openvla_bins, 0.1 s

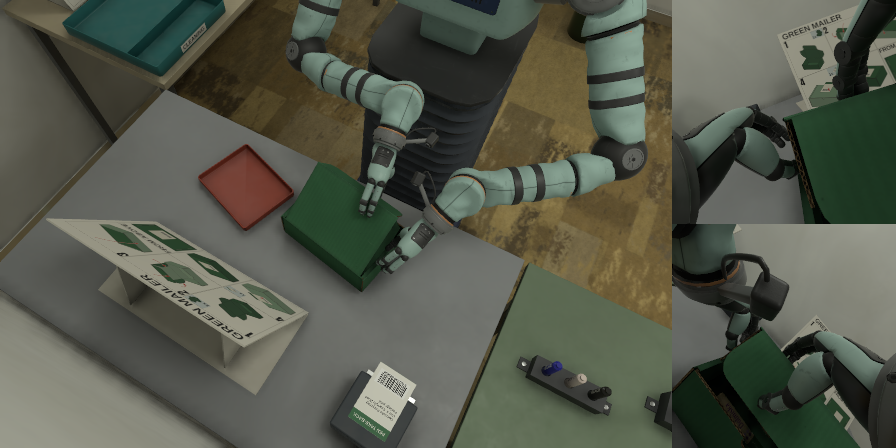R 76 -44 963, -16 75 64, -39 55 -74, 57, tips 13 4 104, 18 74 105, 3 74 105. L 101 64 967, -52 37 77, 41 -68 61, 30, tips 13 -18 104, 18 -61 106, 4 -60 105. Base. Camera 983, -1 -46 -89

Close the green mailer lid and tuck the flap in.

125 132 130 128 128 128 173 128 128 128 128 128 128 128 128 128 128 128 128 128 128 128 108 128 128 128 128 128 128 128 128 128 128 128 128
